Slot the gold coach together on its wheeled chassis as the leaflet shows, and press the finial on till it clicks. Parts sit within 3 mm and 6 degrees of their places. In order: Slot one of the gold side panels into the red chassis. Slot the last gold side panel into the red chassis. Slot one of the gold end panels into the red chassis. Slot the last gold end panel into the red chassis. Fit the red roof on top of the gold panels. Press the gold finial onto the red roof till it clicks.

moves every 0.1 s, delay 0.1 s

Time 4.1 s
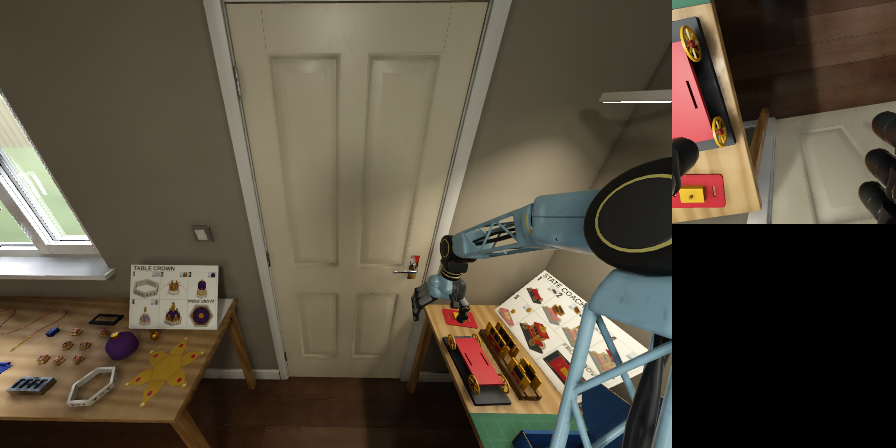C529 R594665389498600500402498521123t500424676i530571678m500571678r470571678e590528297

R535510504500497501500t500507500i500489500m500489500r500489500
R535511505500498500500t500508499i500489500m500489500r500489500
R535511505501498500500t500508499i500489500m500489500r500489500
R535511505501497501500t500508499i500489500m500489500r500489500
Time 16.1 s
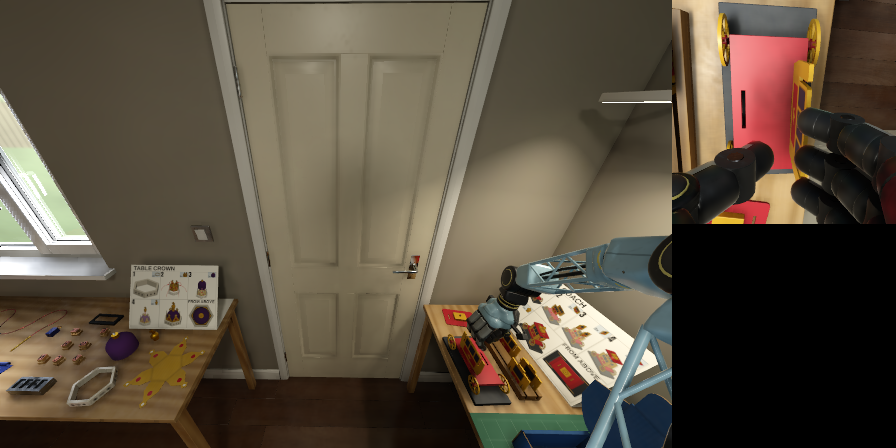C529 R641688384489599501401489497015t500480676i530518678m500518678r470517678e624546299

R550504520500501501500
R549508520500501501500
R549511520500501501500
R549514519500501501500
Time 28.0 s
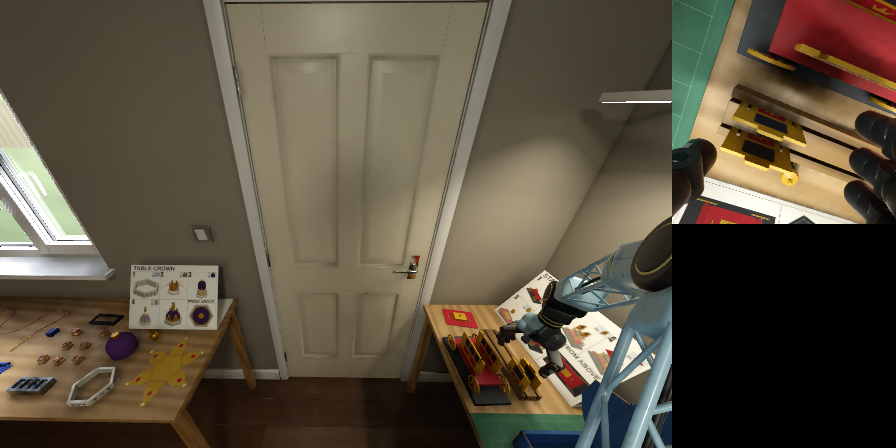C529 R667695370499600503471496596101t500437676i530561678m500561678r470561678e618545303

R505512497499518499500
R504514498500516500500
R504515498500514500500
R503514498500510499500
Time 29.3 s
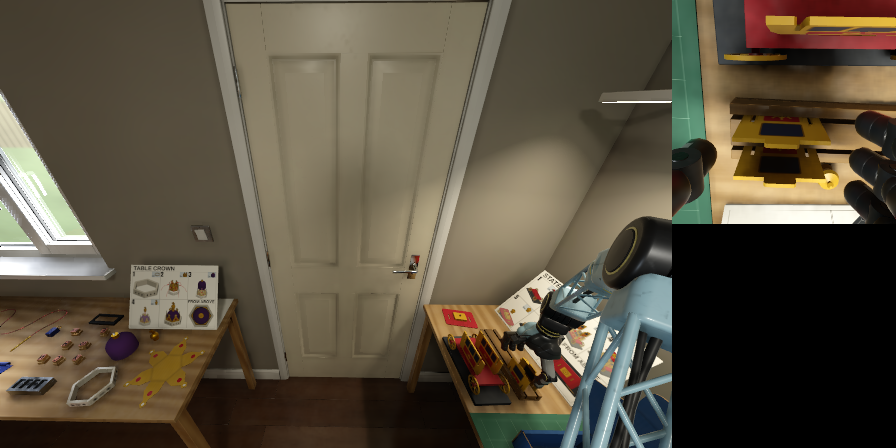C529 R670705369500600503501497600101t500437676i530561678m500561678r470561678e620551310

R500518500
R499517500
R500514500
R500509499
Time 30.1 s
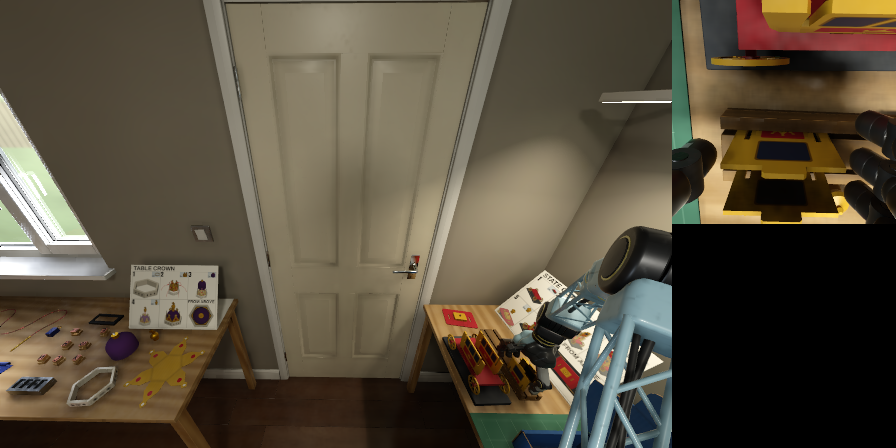C529 R670714369500600503501497600101t500437676i530561678m500561678r470561678e623555313

Rt500507500
Rt500503500i500495500m500495500r500495500
Ri500495500m500495500r500495500
Rr500495500
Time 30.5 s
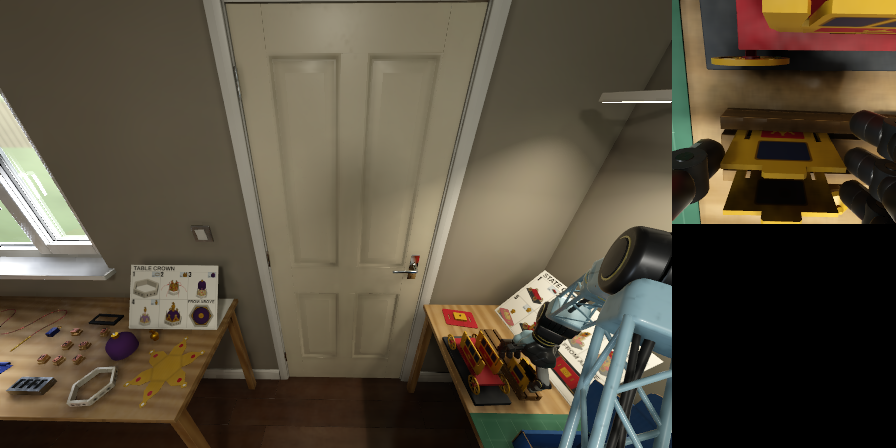C529 R670714369500600503501497600090t500443676i530555678m500556678r470556678e622555313

Rt500502500m500497500
Rt500503500
Ri500497500m500497500r500498500
Rt500507500i500495500m500495500r500496500
Rt500509500i500494500m500493500r500495500
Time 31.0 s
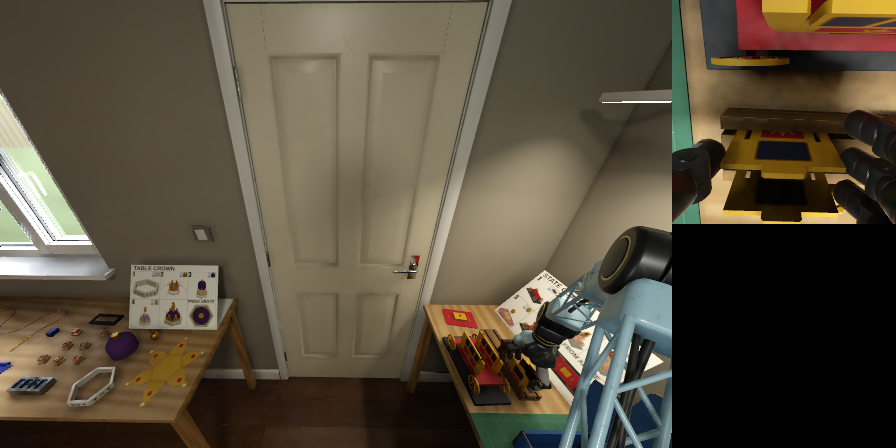C529 R670714369500600503501497600086t500444676i530551678m500553678r470552678e622555313

Rt500507500i500496500m500494500
Ri500497500m500493500r500497500
Rt500504500i500499500
Rt500502500m500494500r500500499
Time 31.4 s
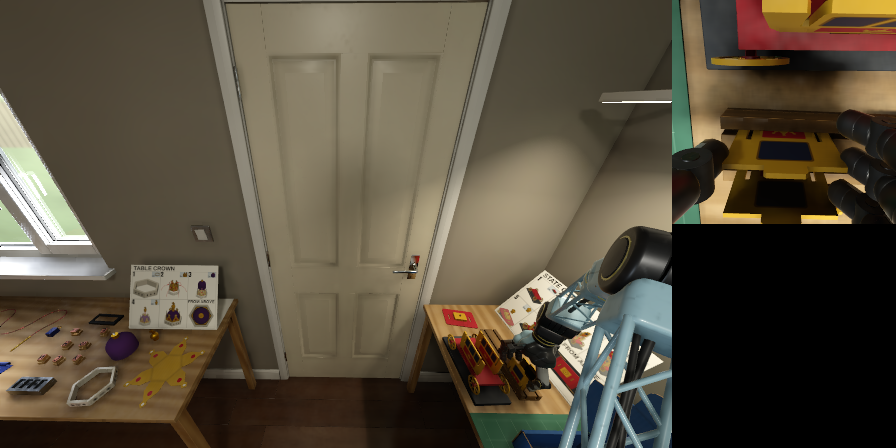C529 R670714369500600503501497600084t500446676i530547678m500553678r470547678e622555313

R500498500t500501500i500501500r500501500
R500488501m500495500
R500477501500499500500t500501500
R499471500500494500500i500501500r500501500
R499472499500489500500
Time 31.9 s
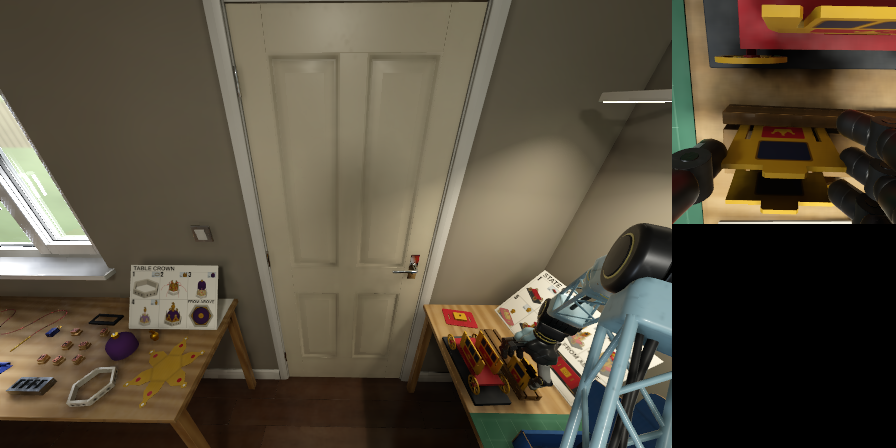C529 R670708369500600503499497600085t500445676i530547678m500553678r470548678e620551310

R498475500500485500500t500501500i500501500
R497478501500482500500
R495480501500481500500e496489489
R495480500500481500500m500496500
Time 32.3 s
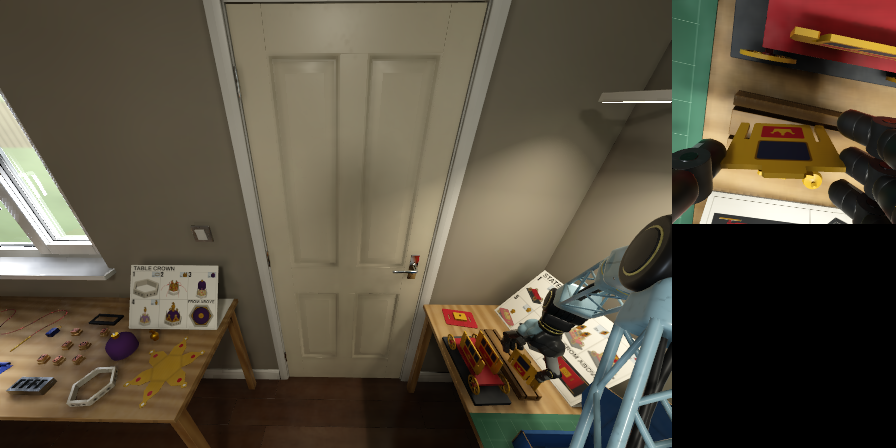C529 R669699369500600503480497598085t500444676i530548678m500553678r470548678e619547305

R492479500500481501500
R492480500500481501500i500501500
R491480501500481500500
R490481501500481500500
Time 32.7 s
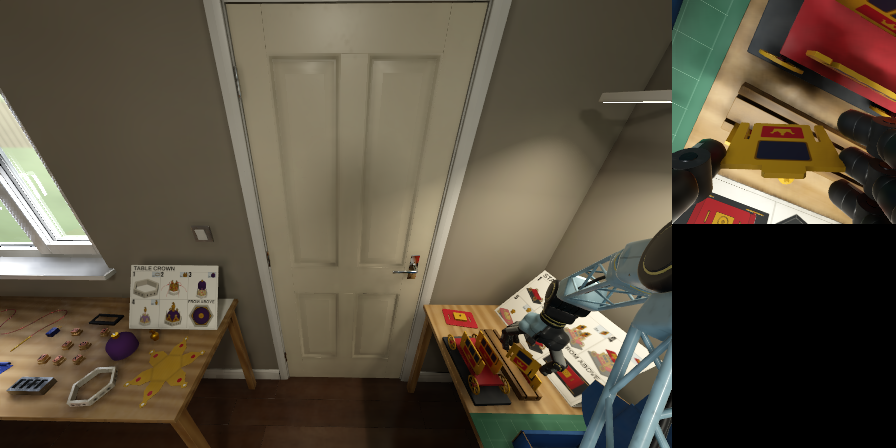C529 R666689369499600503450497587085t500444676i530548678m500552678r470548678e617541299

R489481501500481500500
R488482500500481500500
R487483501500481500500
R486484501499481500500
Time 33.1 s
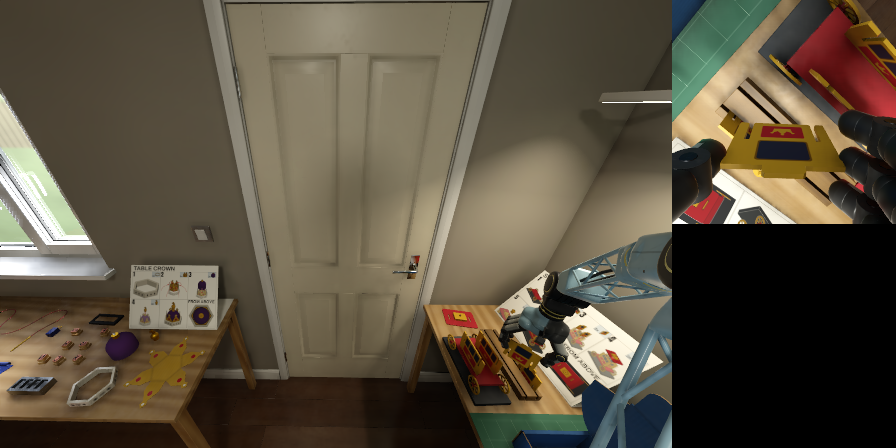C529 R661682370499600503428497570085t500444676i530548678m500552678r470548678e615537294

R485485501499481501500
R485485501500482501500
R483486501500482500500
R482488500500481500500
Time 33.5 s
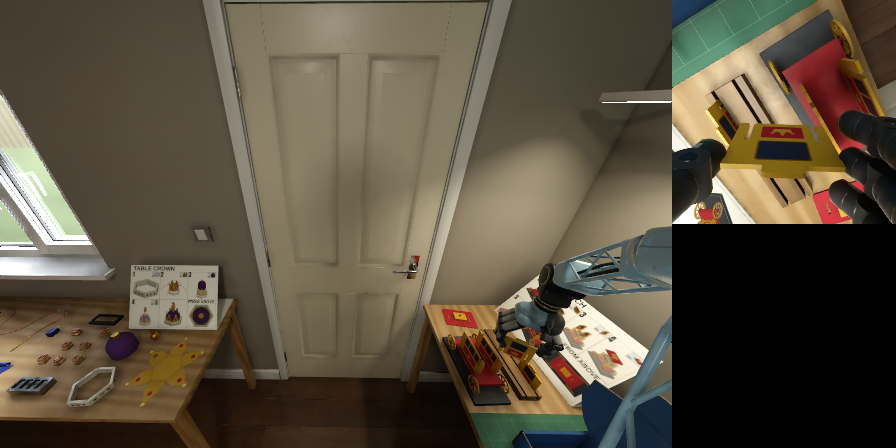C529 R655676370498600502414497550085t500444676i530548678m500552678r470548678e613534290

R482490501500481500500
R481492501500481501500
R479496501500481500500
R479501501500481500500
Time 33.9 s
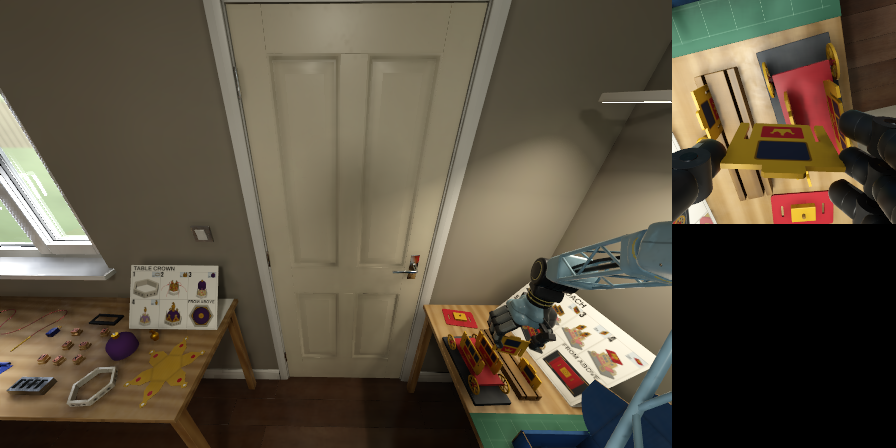C529 R647672370498600501402497521085t500444676i530548678m500552678r470548678e610531287

R481509501500483500500
R485517500500486501500
R490519501500491501500
R495517500
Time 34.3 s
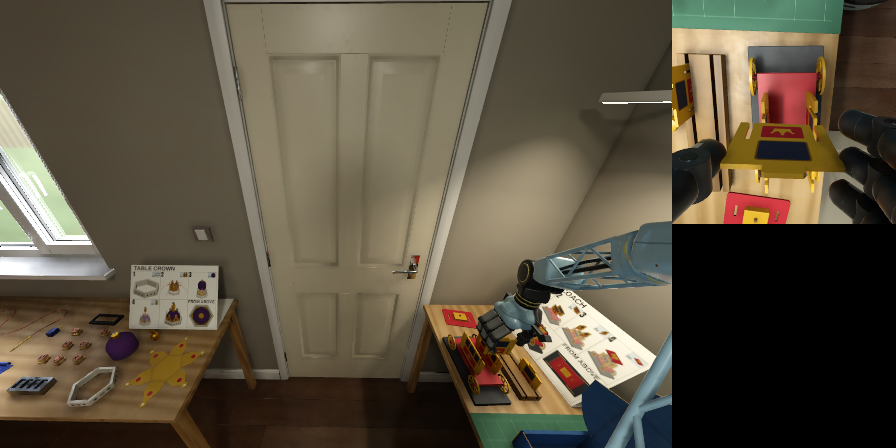C529 R640675370498600501400498500085t500444676i530548678m500552678r470548678e611532287

R499510500500499500500
hold
hold
hold
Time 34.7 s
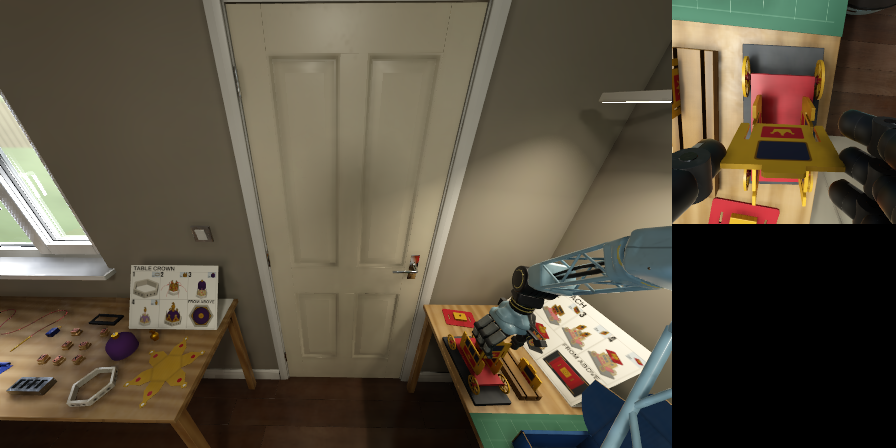C529 R639680370497600500400497496085t500444676i530548678m500552678r470548678e612534289

R500500500
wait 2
R499501499500500499500
R498502499499500499500
R498502499
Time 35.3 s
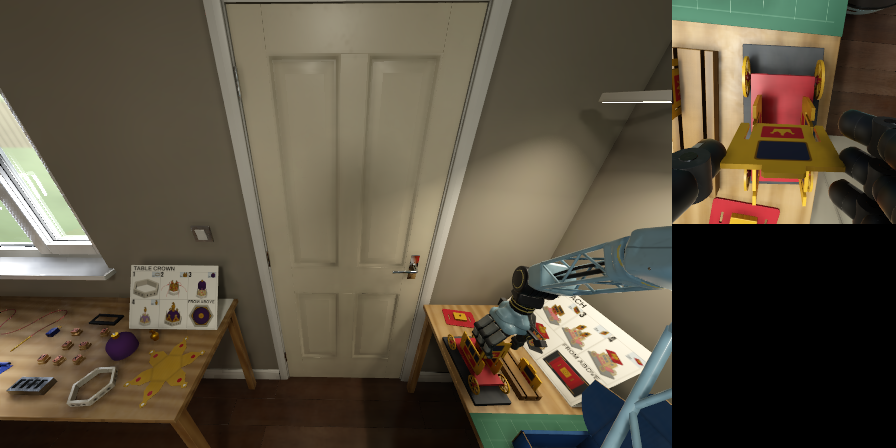C529 R639680370498600500400498497085t500444676i530548678m500552678r470548678e612533289

R499503500
R500506500
R500508500
R500514500
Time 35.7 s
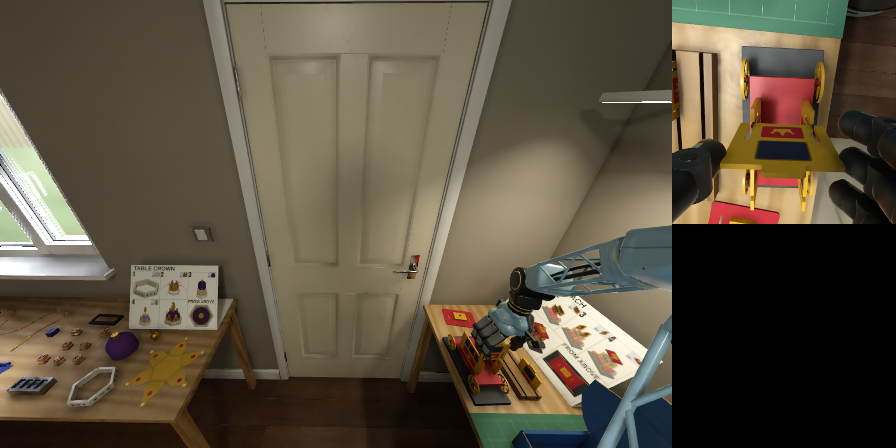C529 R638682370498600500400498497085t500444676i530548678m500552678r470548678e613534291

R500518499
R500520499
R500517500
R499514500
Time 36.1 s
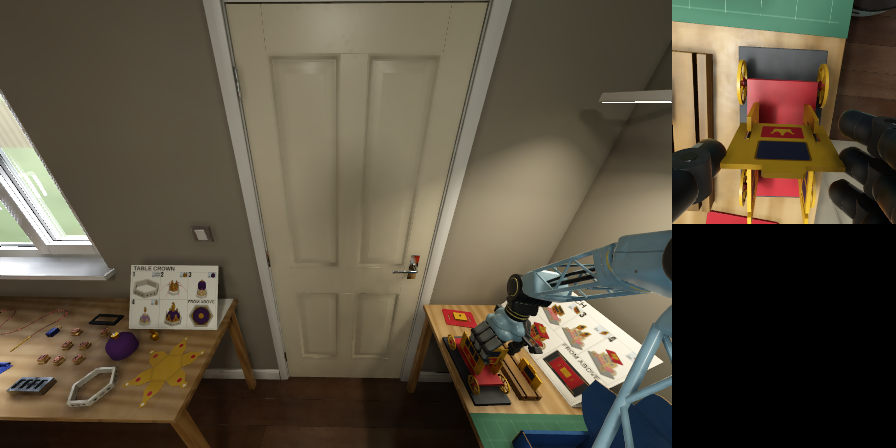C529 R638689370498600500400498497085t500444676i530548678m500552678r470548678e615538295

R499512500
R500513500
R500516499
R500517499
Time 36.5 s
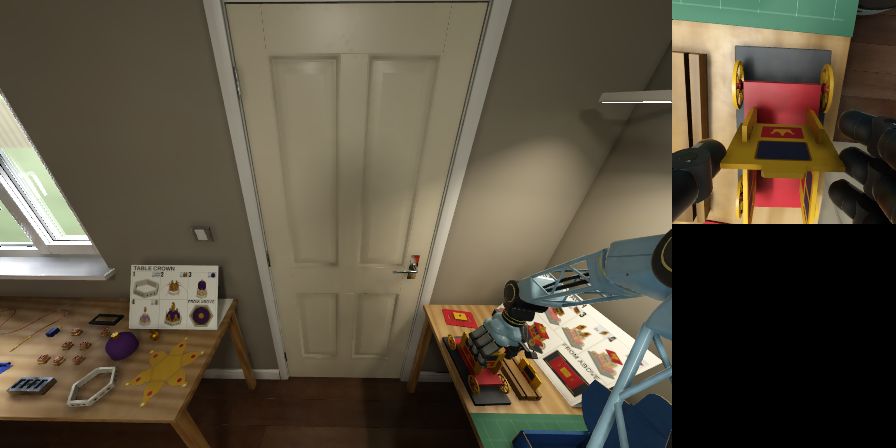C529 R638694370498600500400498497085t500444676i530548678m500552678r470548678e617540297

R500515500
R500512500
R500509499
hold
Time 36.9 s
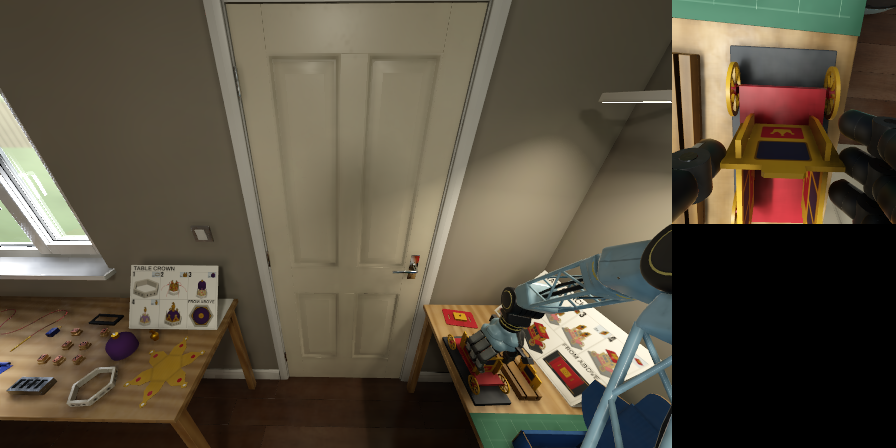C529 R638700370498600500400498497085t500444676i530548678m500552678r470548678e619543300

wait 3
Rt500501500m500498500
Rt500499500m500499500
Rm500501500r500501500
Rt500499500i500501500
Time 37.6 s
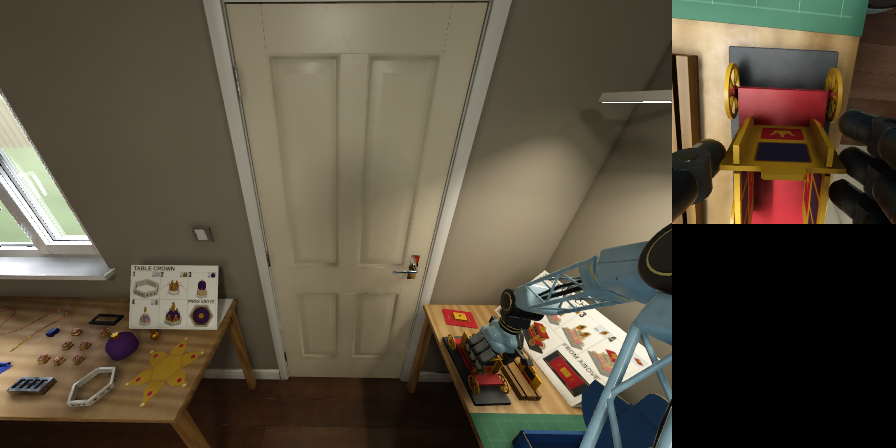C529 R638701370498600500400498497086t500443676i530548678m500553678r470548678e619543300

Rt500499500i500502500m500502500r500502500
Rt500498500i500503500r500502500
Rt500495500i500506500m500505500r500506500
Rt500492500i500512500m500508500r500512500
Rt500494500m500506500
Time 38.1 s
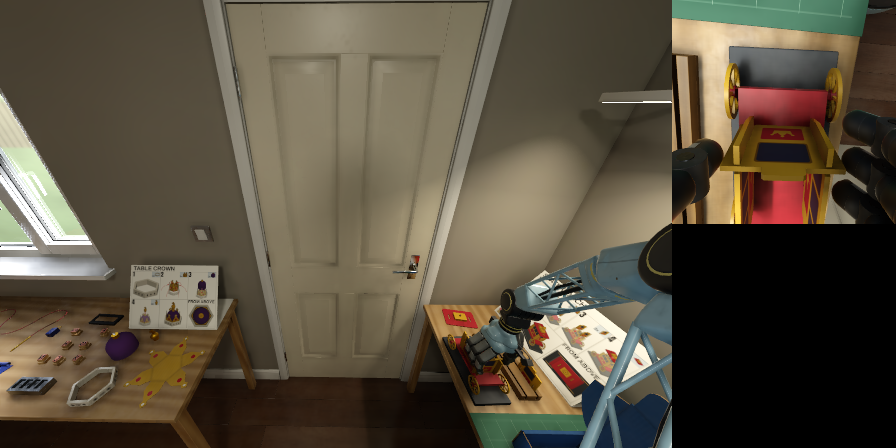C529 R638701370498600500400498497093t500440676i530553678m500556678r470553678e619543300

Rt500497500
hold
hold
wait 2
R500488501
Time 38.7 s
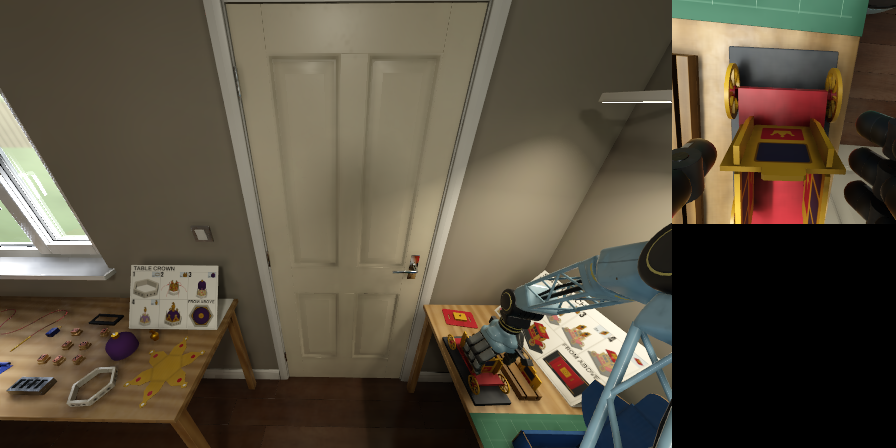C529 R638701370498600500400498497101t500436676i530561678m500561678r470561678e619543300

R500476501
R501469500500504500500
R503471499500509500500
R508475500500515500500
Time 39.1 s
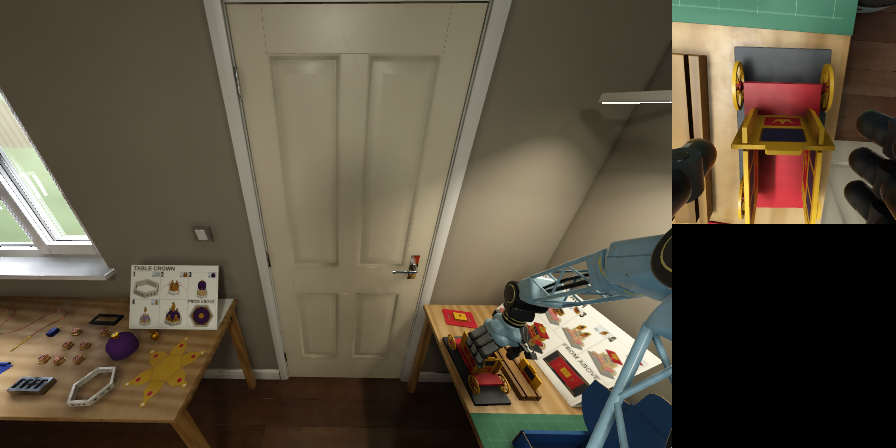C529 R639692370498600500400498500101t500436676i530561678m500561678r470561678e616539296

R512480500499518500500
R515486499499519500500
R518490500500519500500
R520493499500519500500
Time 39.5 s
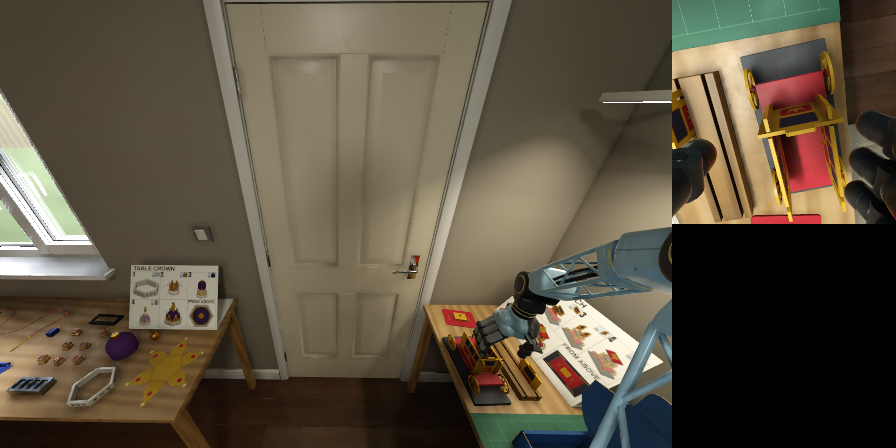C529 R645684370498600500404498529101t500436676i530561678m500561678r470561678e612535293

R521496499500519500500
R522499500500519500500
R522501499499519500500
R521502499499519500500
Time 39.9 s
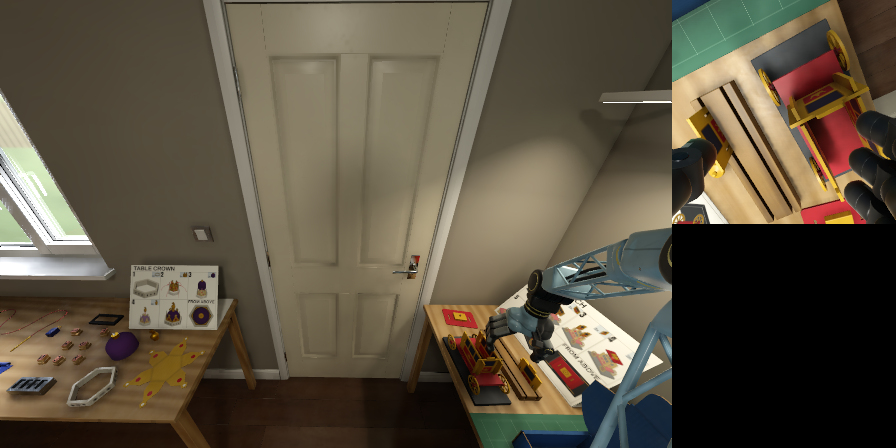C529 R653683370498600501414498551101t500436676i530561678m500561678r470561678e613536294

R520504499500519500500
R521505500500519500500
R521507499500519500500
R521508499500519500500
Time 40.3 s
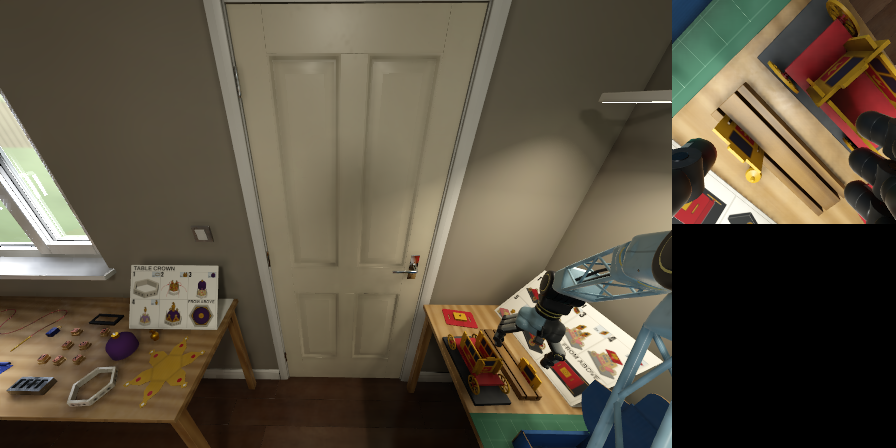C529 R662685369498600501434498576101t500436676i530561678m500561678r470561678e616540297

R519509499500519500500
R519510499500519499500
R518511500500519499500
R517512499500519500500
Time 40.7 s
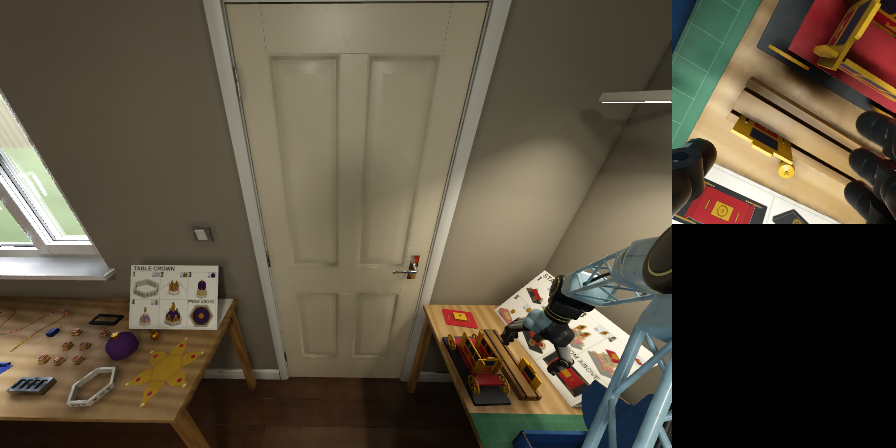C529 R670689369498600501458498591101t500436676i530561678m500561678r470561678e619544301

R517513499500519500500
R515515499500519500500
R514516499500519500500
R513518500501518500500
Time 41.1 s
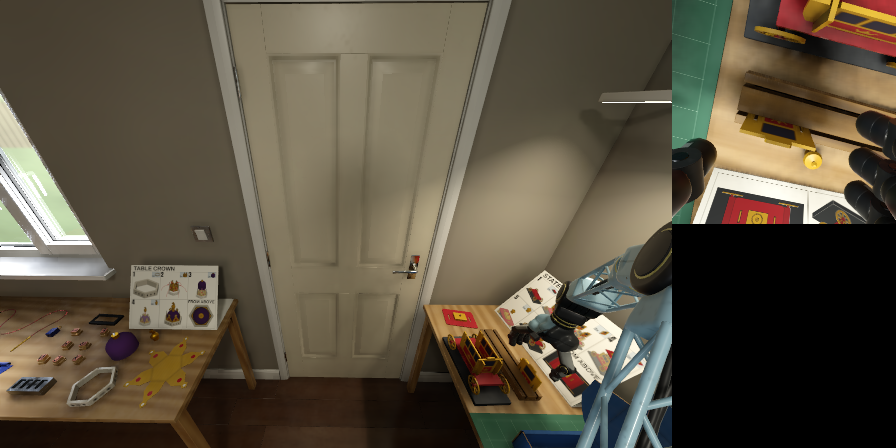C529 R676694369497600501481498598101t500436676i530561678m500561678r470561678e621547304

R511521499501515499500
R507521500500509499500
R503517500500504500500
R501510500
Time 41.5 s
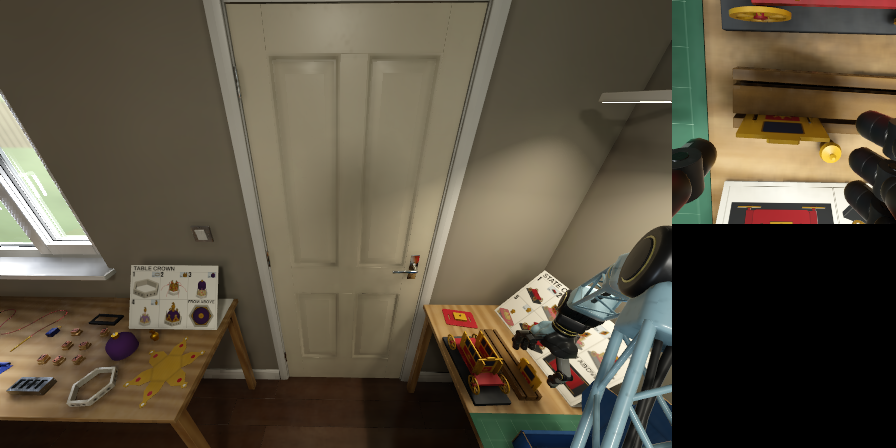C529 R680703369498600502500498600101t500436676i530561678m500561678r470561678e624553308

hold
hold
hold
hold
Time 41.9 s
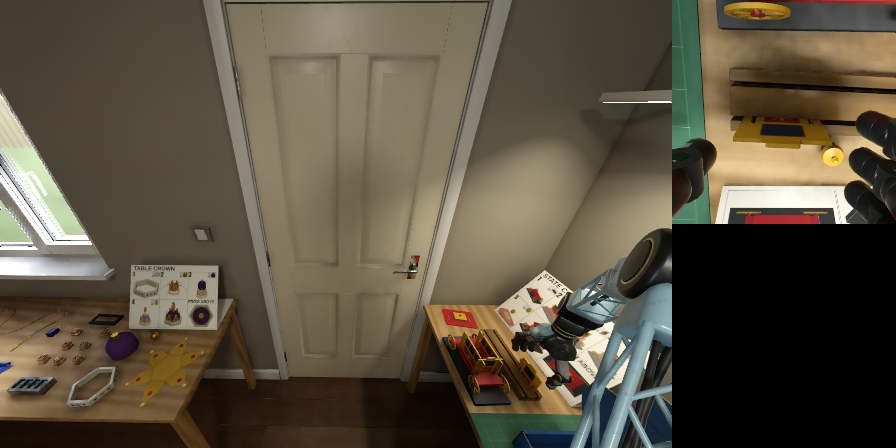C529 R680704369498600503500497600101t500436676i530561678m500561678r470561678e625554309

R499506500500500498500
R498512501500501497500
R498516501
R499517500
R501516499
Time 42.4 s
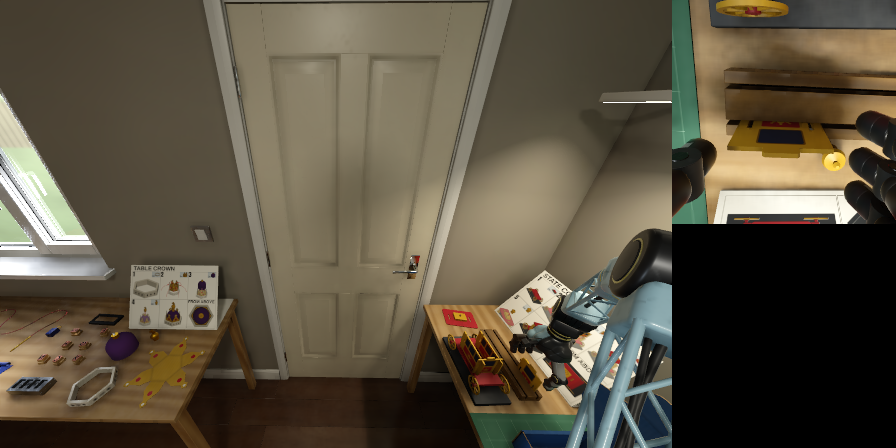C529 R680709369500600503501497600101t500436676i530561678m500561678r470561678e626556311

R500514499
R500508499
hold
R500500500
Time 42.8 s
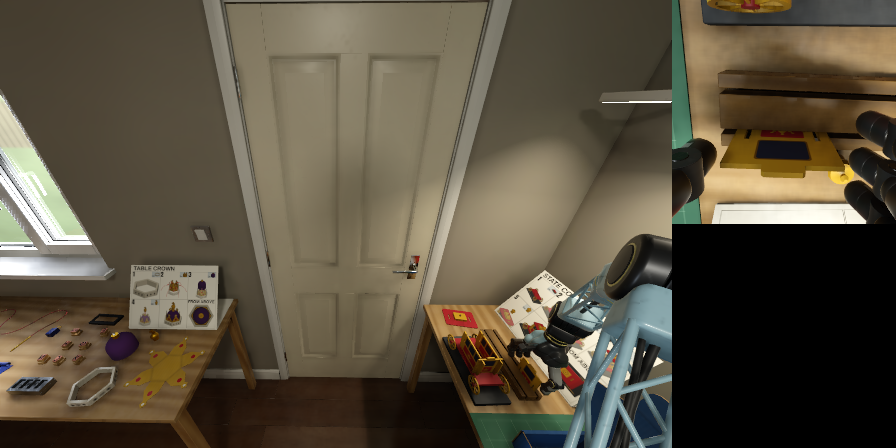C529 R680714369500600503501497600101t500436676i530561678m500561678r470561678e627559313

Rt500505500i500498500m500499500r500498500
Rt500508500i500495500m500496500r500495500
Rt500507500i500495500
Rt500503500i500495500m500496500r500495500
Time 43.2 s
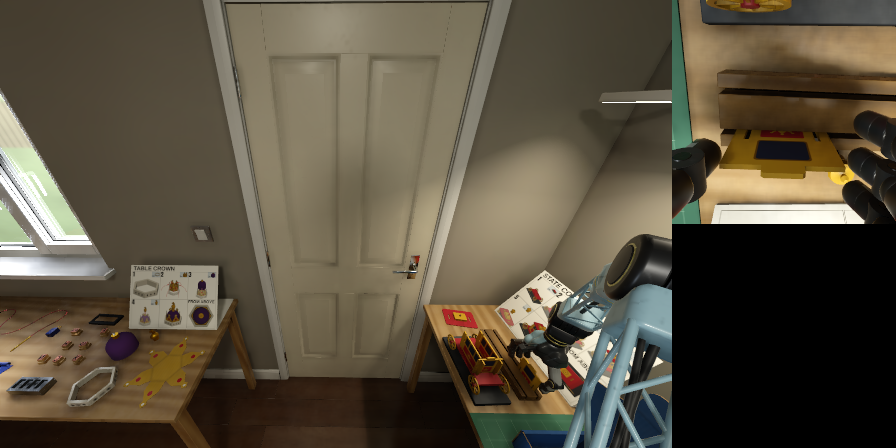C529 R680714369500600503501497600094t500441676i530559678m500559678r470559678e627559313

Ri500495500m500496500r500495500
Ri500495500m500496500r500495500
Rt500501500i500497500m500496500
Rt500503500
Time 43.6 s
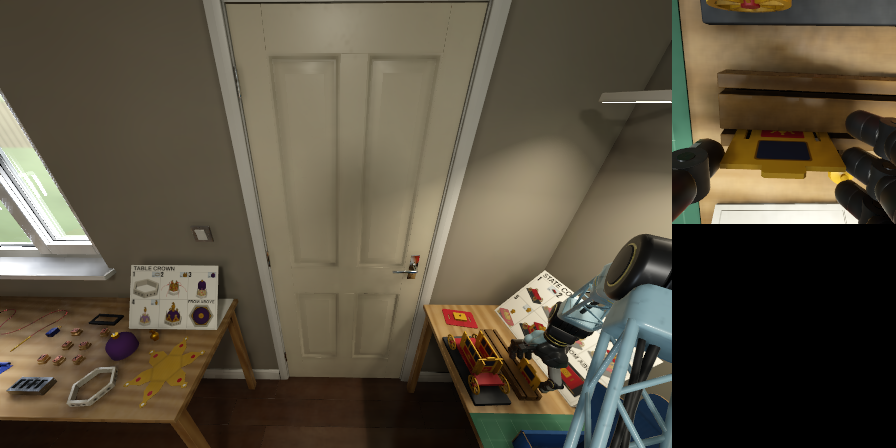C529 R680714369500600503501497600088t500443676i530553678m500554678r470553678e627559313

Rt500501500i500499500m500499500
Rt500504500i500496500m500497500r500497500
Rt500508500i500494500m500495500r500495500
Rt500509500i500494500r500494500
Rt500509500i500495500m500493500r500495500
Rt500506500
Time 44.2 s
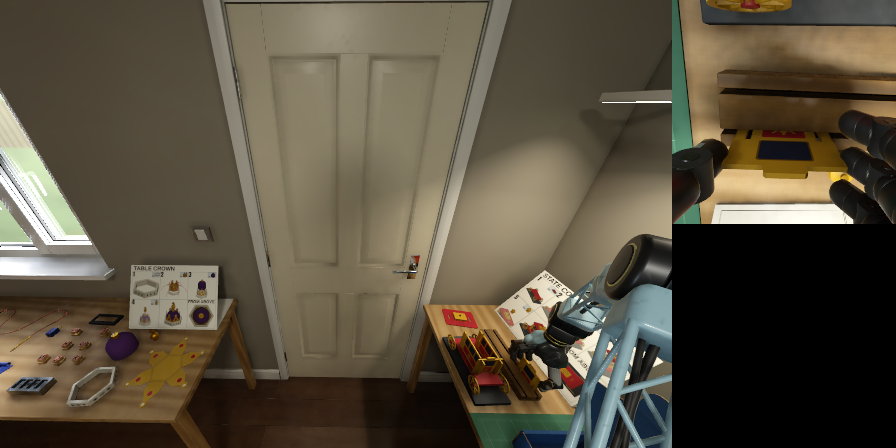C529 R680714369500600503501497600084t500447676i530547678m500554678r470547678e627559313

Rt500503500i500499500m500493500
Rt500502500i500501500m500494500r500501500
Rt500501500
R500498500t500501500m500495500
R500487500i500501500r500501500
R500476500500501500500t500501499r500501500
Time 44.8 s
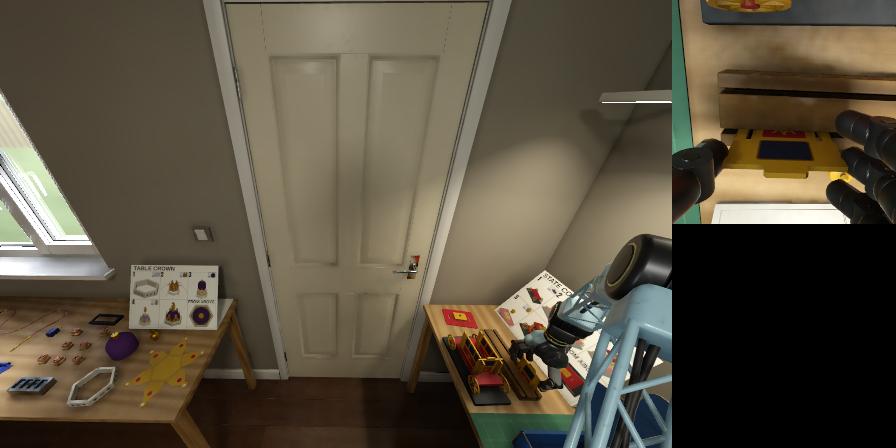C529 R680713369500600503501497600085t500446676i530546678m500554679r470546678e626558312

R499468500500506500500i500501500
R498468501500512500500t500501500
R498468502500516500500i500501500r500501500
R496470503499518500500
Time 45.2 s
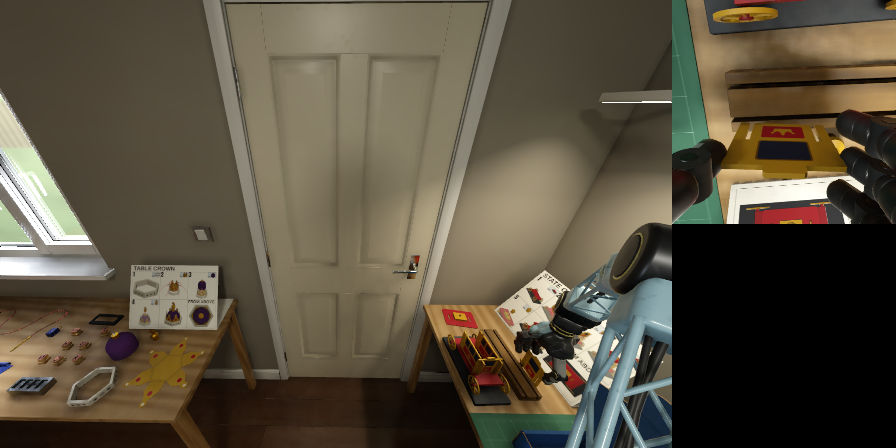C529 R679699369501600503515497599085t500444676i530547678m500553679r470547678e620550309

R495471503499520500500m500497499
R492472506500520500500
R490473506500520500500
R489474507500520500500m500497500
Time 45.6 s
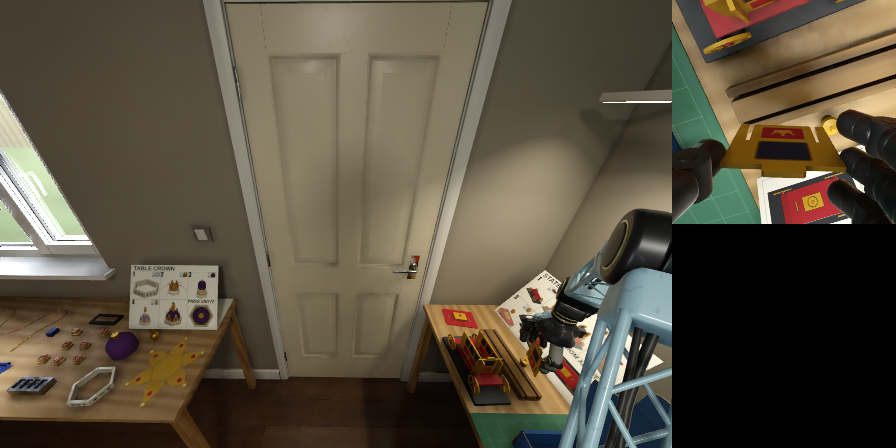C529 R676688371502600503543497590085t500444676i530547678m500553678r470547678e611544309

R486476509500520500500i500501500
R483478510500520500500
R481481511499520500500
R479483513500520500500
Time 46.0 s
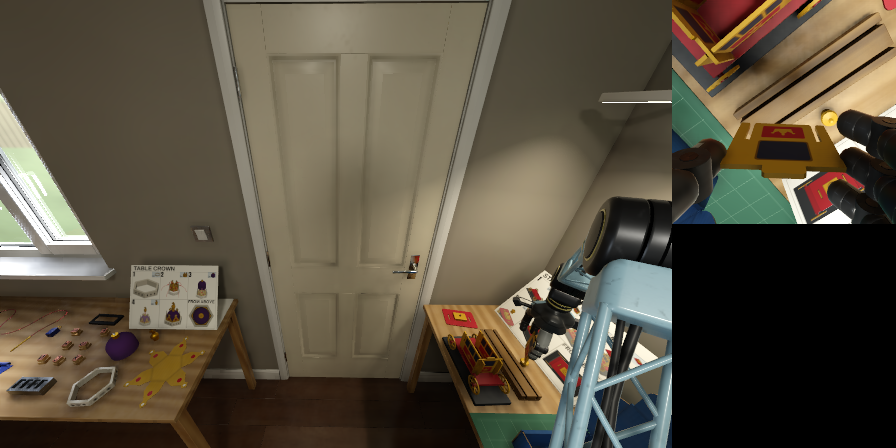C529 R670678375502600502568497574085t500444676i530547678m500553678r470547678e602540310

R478486515500519500500
R477489514500519500500
R476493515500520500500
R475495515500520500500
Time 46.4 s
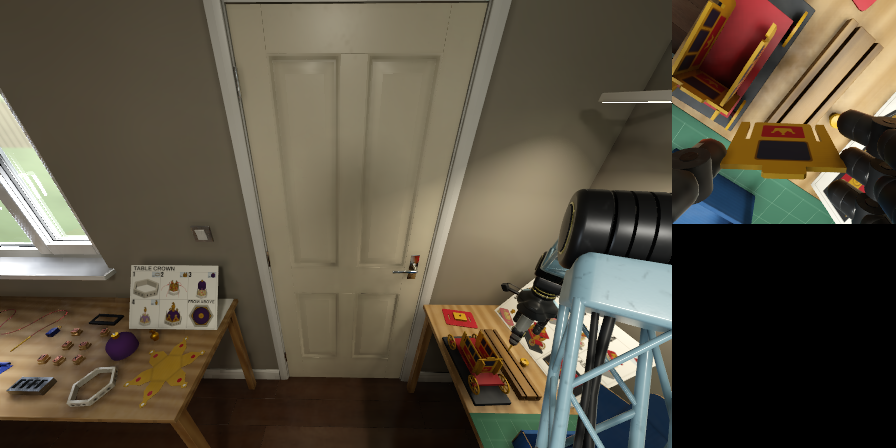C529 R661674380503600502584497555085t500444676i530547678m500553678r470547678e595538312

R475497515500519500500
R475500515500519500500
R475503515500520500500
R474505515500519500500
